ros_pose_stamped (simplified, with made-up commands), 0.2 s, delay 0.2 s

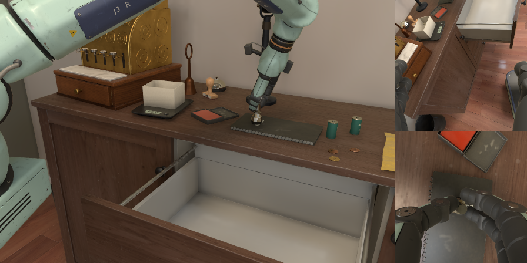R 600 -666 331, 26 27 -93, 93 -32 17, 5, tips 0 -15 177, 15 7 177, -15 16 178. L 422 77 539, 21 -73 -65, -95 -1 -30, 152, tips 0 92 177, 15 -91 178, -15 -91 178. Camera -372 -611 645, 91 11 -39, 12 -99 0
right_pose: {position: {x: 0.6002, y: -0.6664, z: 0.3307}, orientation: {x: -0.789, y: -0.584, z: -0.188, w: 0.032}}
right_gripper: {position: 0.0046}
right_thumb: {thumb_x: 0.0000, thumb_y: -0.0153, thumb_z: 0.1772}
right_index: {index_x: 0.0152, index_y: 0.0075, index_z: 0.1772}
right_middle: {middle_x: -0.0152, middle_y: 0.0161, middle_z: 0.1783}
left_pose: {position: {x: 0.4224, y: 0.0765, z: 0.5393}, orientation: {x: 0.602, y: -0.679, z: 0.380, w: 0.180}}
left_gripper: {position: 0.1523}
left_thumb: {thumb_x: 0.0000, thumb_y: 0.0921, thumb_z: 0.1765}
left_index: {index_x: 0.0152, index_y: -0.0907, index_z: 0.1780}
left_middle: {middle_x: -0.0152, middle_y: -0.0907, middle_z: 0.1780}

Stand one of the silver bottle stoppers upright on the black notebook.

right_pose: {position: {x: 0.6006, y: -0.6666, z: 0.3282}, orientation: {x: -0.789, y: -0.584, z: -0.188, w: 0.032}}
right_gripper: {position: 0.0000}
right_thumb: {thumb_x: 0.0000, thumb_y: -0.0116, thumb_z: 0.1760}
right_index: {index_x: 0.0152, index_y: 0.0073, index_z: 0.1772}
right_middle: {middle_x: -0.0152, middle_y: 0.0110, middle_z: 0.1765}
left_pose: {position: {x: 0.4224, y: 0.0765, z: 0.5394}, orientation: {x: 0.602, y: -0.679, z: 0.380, w: 0.180}}
